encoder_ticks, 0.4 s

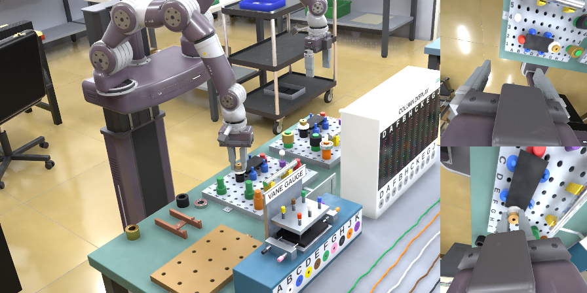R joints -17 39 36 83 0 22 -101, 441 -70 74, 0 0 -100, 88 47 0, 22. L joints 34 29 17 95 0 39 -34, 403 424 215, 0 0 -100, 0 -100 0, 94. Torso joints 829. Base. Camera 1440 -1142 892, -63 63 -46, 74 67 -10
1852,2488,2457,2991,2051,2303,895,22,2439,2378,2240,3125,2048,2497,1657,94,829,0,0,2048

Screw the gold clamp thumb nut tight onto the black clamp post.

1853,2486,2458,2994,2052,2302,1290,19,2439,2377,2240,3126,2048,2497,1657,94,829,0,0,2048
